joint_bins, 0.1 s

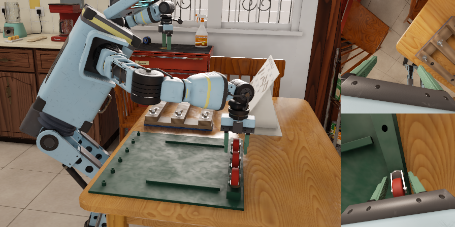R joints 103 79 -76 84 87 -85 -61, 474 -577 811, 0 0 -100, 91 -41 0, 54. L joints 140 69 -85 109 104 -109 43, 449 377 1020, 1 0 -100, 0 -100 0, 110. Torso joints 340. Base. Camera -22 -1631 1338, 23 92 -33, 97 -24 2

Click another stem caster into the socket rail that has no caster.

128 128 128 128 128 128 128 43 128 128 128 128 128 128 128 255 128 128 128 128
